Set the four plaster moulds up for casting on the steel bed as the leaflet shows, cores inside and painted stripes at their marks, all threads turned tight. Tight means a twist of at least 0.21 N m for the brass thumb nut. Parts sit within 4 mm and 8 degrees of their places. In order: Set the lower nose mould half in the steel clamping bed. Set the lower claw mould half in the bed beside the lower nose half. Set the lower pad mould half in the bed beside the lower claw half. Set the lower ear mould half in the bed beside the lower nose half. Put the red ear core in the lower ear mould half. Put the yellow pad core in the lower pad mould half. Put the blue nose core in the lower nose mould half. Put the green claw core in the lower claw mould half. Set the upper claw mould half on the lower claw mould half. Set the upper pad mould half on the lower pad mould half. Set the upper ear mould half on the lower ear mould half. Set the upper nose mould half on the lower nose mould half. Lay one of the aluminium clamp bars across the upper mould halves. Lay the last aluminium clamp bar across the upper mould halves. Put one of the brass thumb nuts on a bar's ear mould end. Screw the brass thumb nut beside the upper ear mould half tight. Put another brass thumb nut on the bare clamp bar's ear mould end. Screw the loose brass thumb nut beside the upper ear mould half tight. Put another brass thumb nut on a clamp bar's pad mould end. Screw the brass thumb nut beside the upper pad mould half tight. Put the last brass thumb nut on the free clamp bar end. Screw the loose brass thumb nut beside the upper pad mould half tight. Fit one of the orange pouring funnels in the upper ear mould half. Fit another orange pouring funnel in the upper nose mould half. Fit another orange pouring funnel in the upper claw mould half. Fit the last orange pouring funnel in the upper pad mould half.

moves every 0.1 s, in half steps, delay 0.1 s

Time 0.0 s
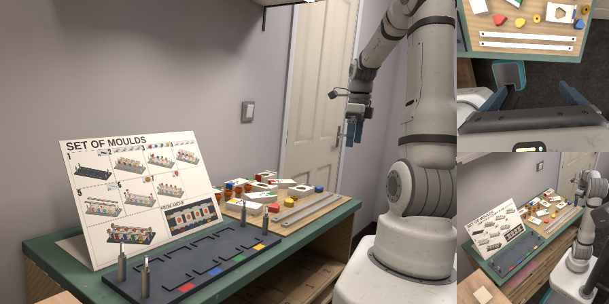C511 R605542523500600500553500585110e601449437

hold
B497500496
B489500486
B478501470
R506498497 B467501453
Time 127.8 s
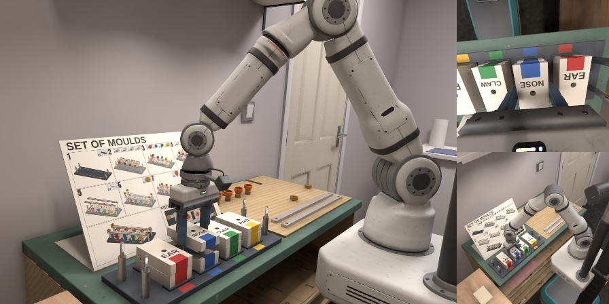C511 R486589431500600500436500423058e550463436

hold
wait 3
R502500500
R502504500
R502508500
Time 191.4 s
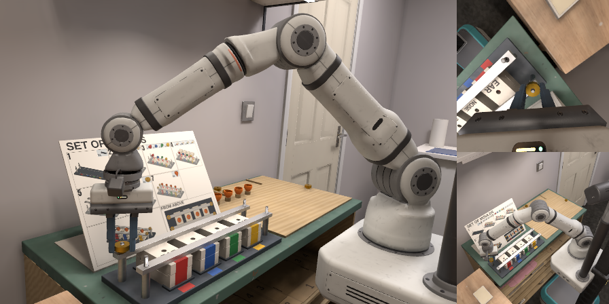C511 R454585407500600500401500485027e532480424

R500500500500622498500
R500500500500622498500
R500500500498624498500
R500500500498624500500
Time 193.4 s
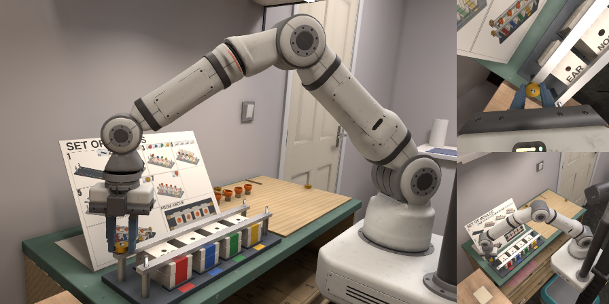C511 R454585407500600500600500503027e532480424

R500500500500504500511
hold
R500500500500502500500
hold
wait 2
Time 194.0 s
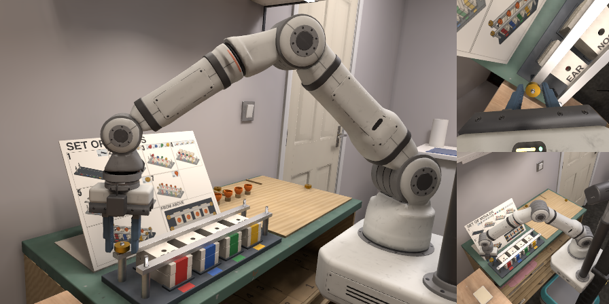C511 R454585407500600500600500502038e532480424

R502488500
R502468502
R514448519500494500500
R534438551500482500500
R555444581500472500500
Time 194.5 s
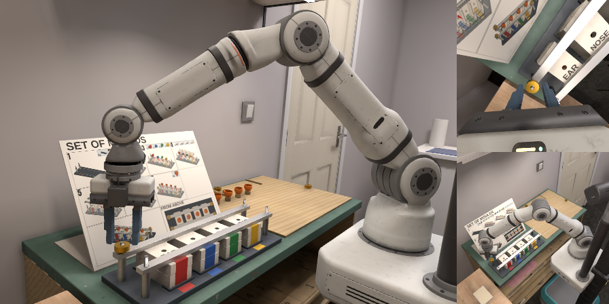C511 R455579409500600500600500503038e535477426

R570458598500466500500
R575474605500464500500
R577484609500462500500
R579488611502460500500
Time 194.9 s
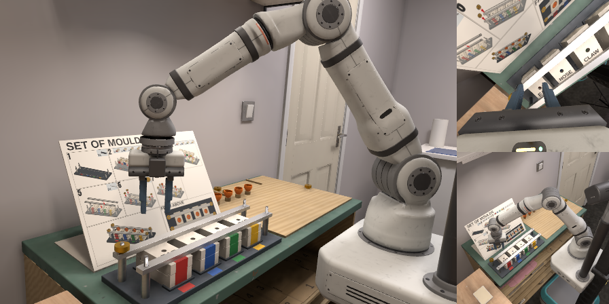C511 R468570427500600499597500526038e548464435

R579492611502460500500
R577496611502462498500
R577498611502462498500
R577500611500462500500
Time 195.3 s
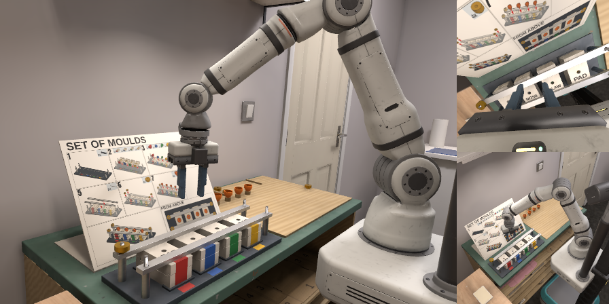C511 R485568450500600499586501552038e561457445

R579502611500462500500
R579504613502462498500
R577506613502460498500
R577506611502460500500
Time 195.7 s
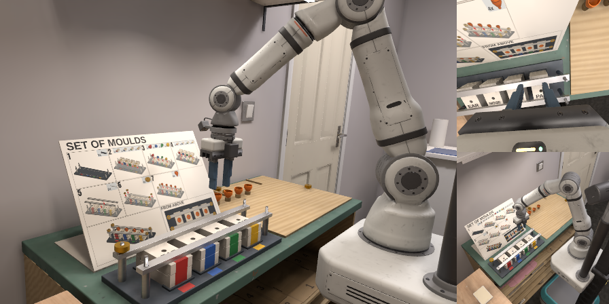C511 R502569473500600499568501573038e571453452

R577508611502462500500
R577508613502462498500
R577510613502462498500
R579512613502460500500
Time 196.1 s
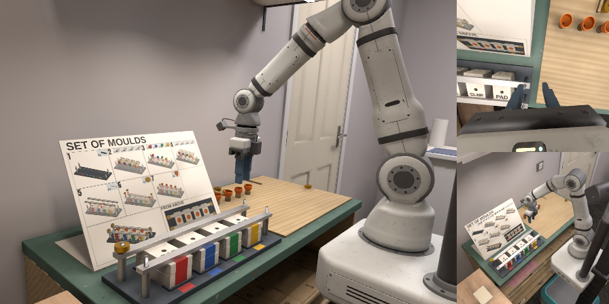C511 R518570496499600499545501589038e578451459

R579514613502460500500
R577514613502462498500
R577514613502462498500
R577516613502462498500
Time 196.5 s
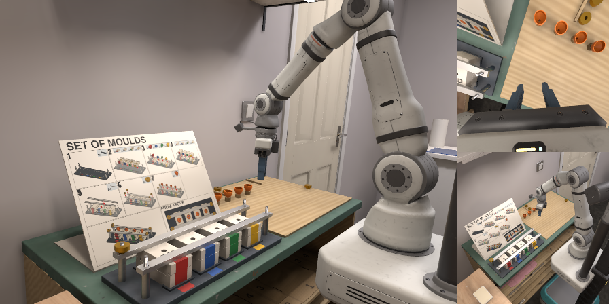C511 R534573519499600499518501598038e581453468

R579518611502462500500
R577518613502462500500
R577520613502462498500
R577522613502462498500
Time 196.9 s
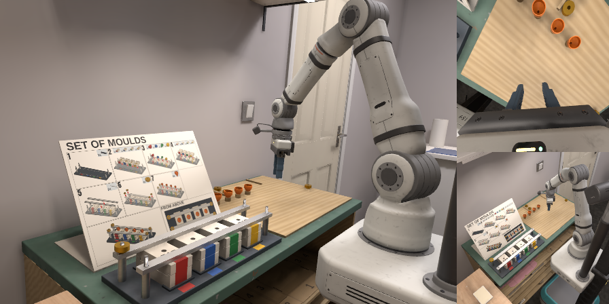C511 R551576541499600499491501600038e584456480

R577524611500460498500
R577524611500460500500
R577526611502462500500
R577530611502464500500
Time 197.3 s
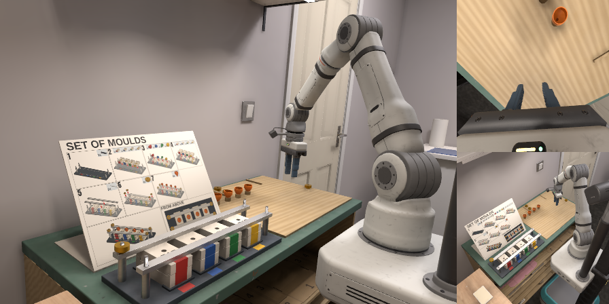C511 R567580564499600499463501593038e588464496

R577534611502462498500
R573538607502464498500
R568540598502466500500
R556540579502474500500
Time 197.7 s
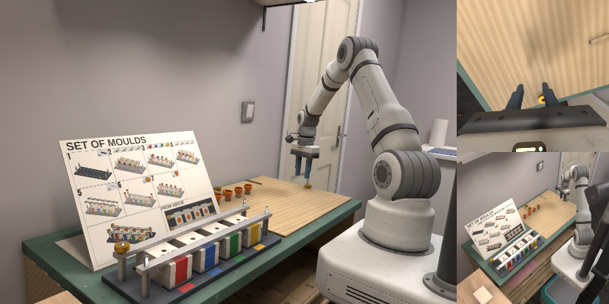C511 R583587586500600499440501580038e594475511

R539540556502482500500
R521532534502488498500
R509520515
R501508506
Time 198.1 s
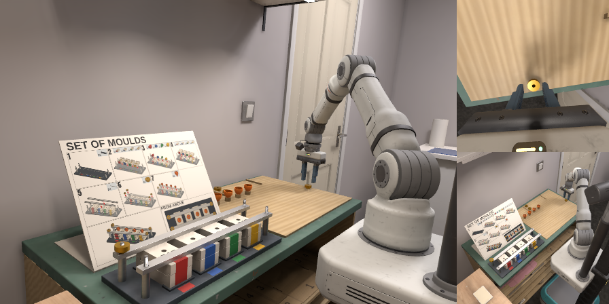C511 R592595598500600499429500570038e598486521

R500504500
hold
hold
hold
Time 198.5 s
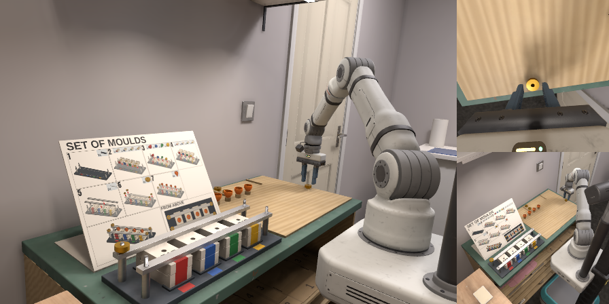C511 R592596599500600500428500570038e598487522

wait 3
R500512500
R500522500500502500500
R500528500
R502524500
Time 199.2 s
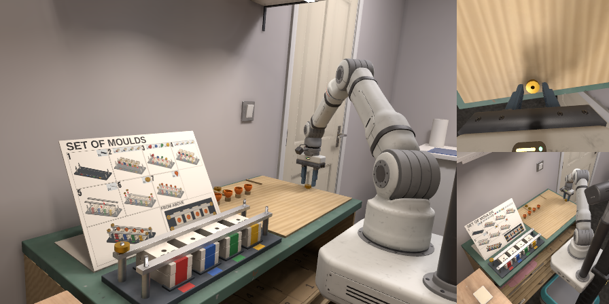C511 R592599599500600500429500570038e598488523

hold
R500504500
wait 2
R500500500500500500483
hold
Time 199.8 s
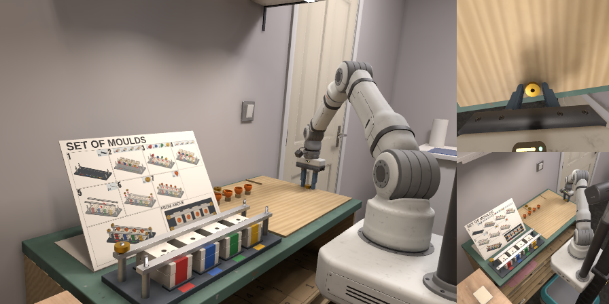C511 R592602599500600500429500570038e598489524

hold
hold
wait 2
R500496498
R500478498
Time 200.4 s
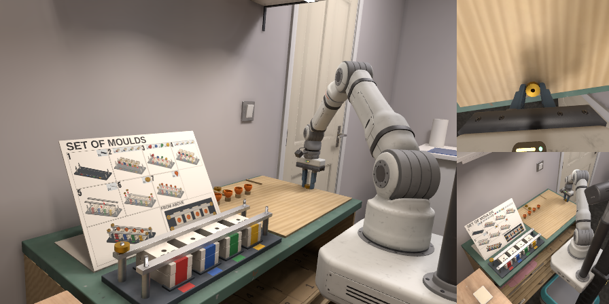C511 R592602599500600500429500570028e598489524

R495454490500496500500
R477438462500486500500
R458434430500476500500
R442442405500470500500
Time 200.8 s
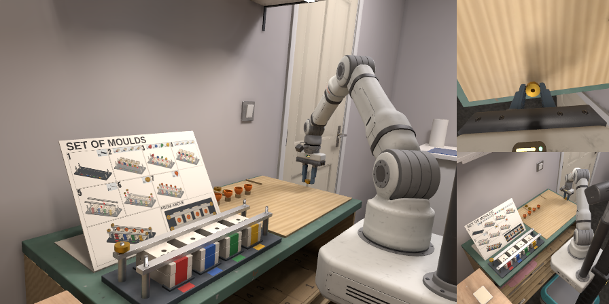C511 R590594596500600500426500567028e597483519

R437454392498466500500
R435464388498462500500
R433470388498462502500
R431474386498462502500
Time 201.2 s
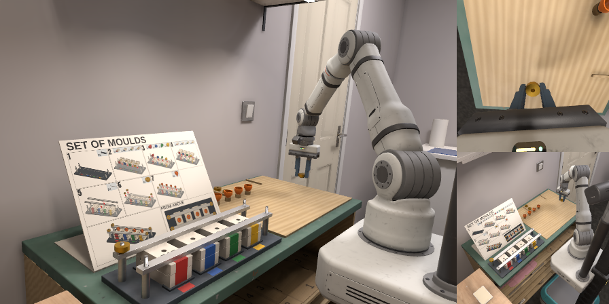C511 R577584575500600500412500547028e592468503

R431478386498462500500
R431480386500462500500
R431482386500462500500
R432482384498462502500
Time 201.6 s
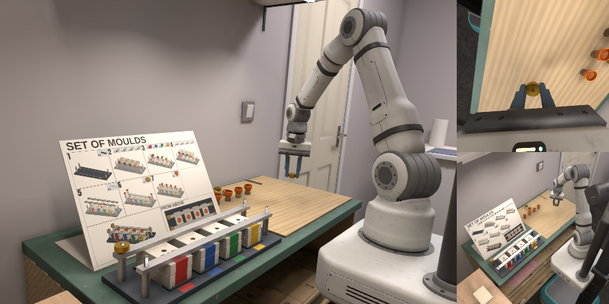C511 R563579551500600500402500522027e588458487

R432484384498462502500
R431488386498462500500
R429488386500462500500
R429490386498460500500
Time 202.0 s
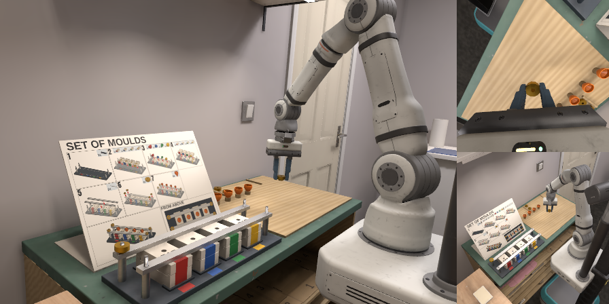C511 R549576527500600500400500494027e585453472

R430490384498460502500
R430492384498462502500
R430492384498462502500
R430492384498462500500
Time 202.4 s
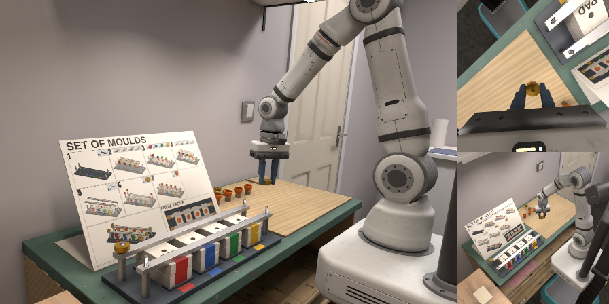C511 R534574503500600500406500466027e584450460

R430494384498462500500
R430494384498462500500
R430496384498462502500
R428496383498462502500
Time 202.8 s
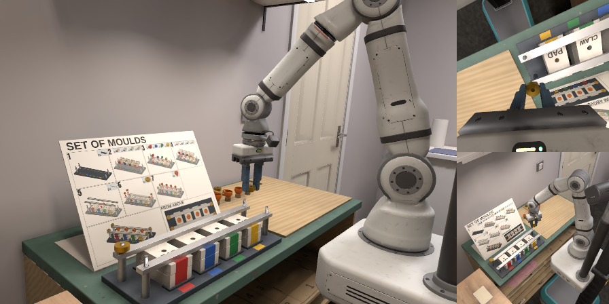C511 R520573479501600500419501442027e580450452

R428498383498460502500
R428500381500460500500
R428500381500462500500
R428500381498462500500
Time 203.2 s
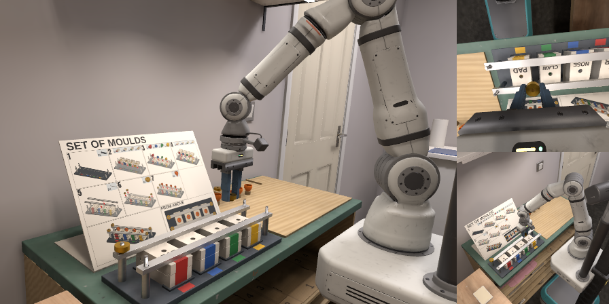C511 R505572455500600501438501421027e573451446

R430502384498462500500
R430504384498462502500
R428504381498460502500
R428506381498460500500
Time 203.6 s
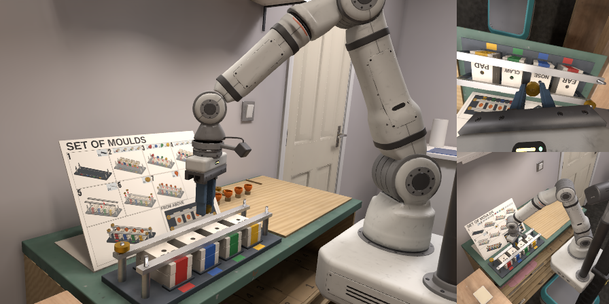C511 R491573431501600501462501408027e562456437

R428510383498462500500
R433514392498466502500
R440514403498468502500
R454516424500474500500
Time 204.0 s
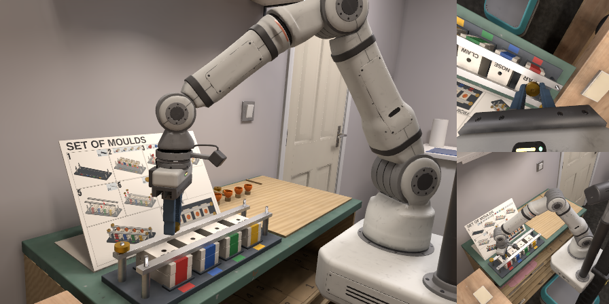C511 R476574408501600500488500401027e550464427

R467518445500482500500
R480516470
R491508487498496502500
R498504498
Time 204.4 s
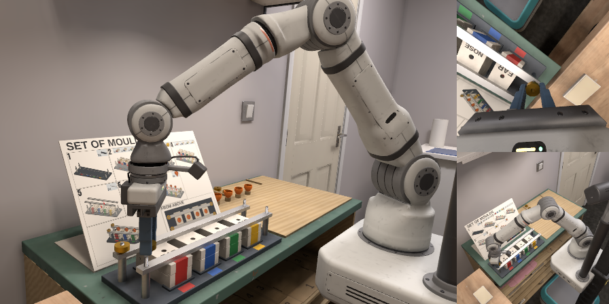C511 R469578395501600500502500400027e543471420

hold
hold
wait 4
R500500500
R500502500
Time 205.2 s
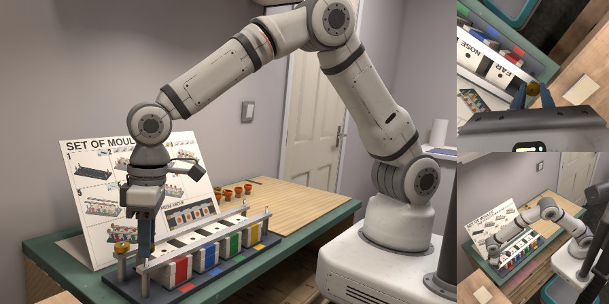C511 R469578395500600500503500400027e543471420

R500506500
R500508500
R500510500
R500510500
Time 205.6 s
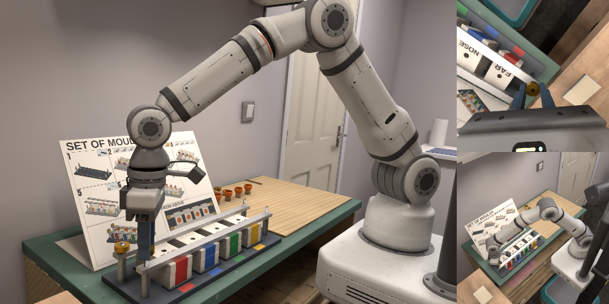C511 R469580395500600500503500400027e543471420

R500510500
R500510500
R500510500
R500510500
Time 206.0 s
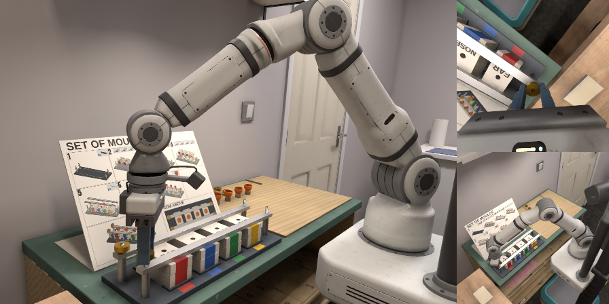C511 R469582395500600500503500400027e542472419

R500510500
R500508500
R500500500
hold
hold
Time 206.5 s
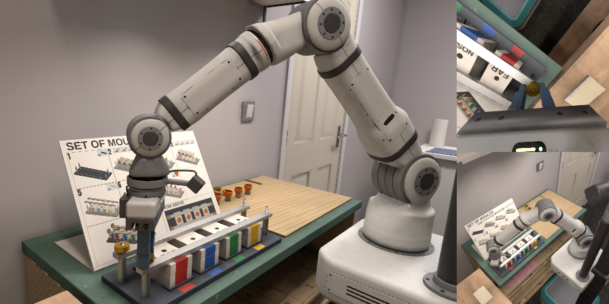C511 R468583395500600500503500400027e541473419

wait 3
R500500500500548500500
R500500500500598500500
R500500500500620500500
R500500500500622500500
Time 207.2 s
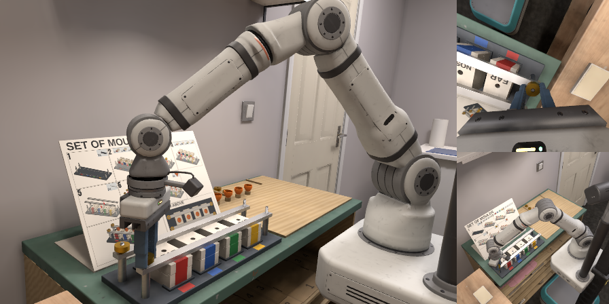C511 R468583395500600500470500405027e541473419

R500500500500622500500
R500500500500622498500
R500500500500622498500
R500500500500622500500
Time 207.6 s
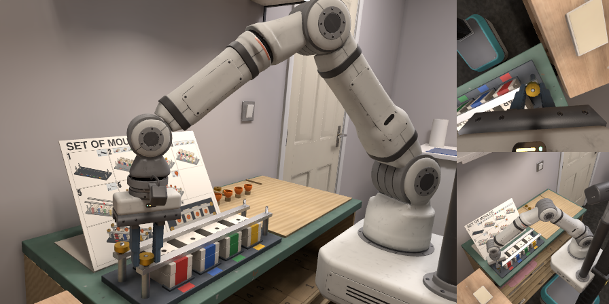C511 R469583395500600500407500462027e541473419

R502500500500622500500
R502500500500622500500
R502500500500622498500
R502500500498622498500
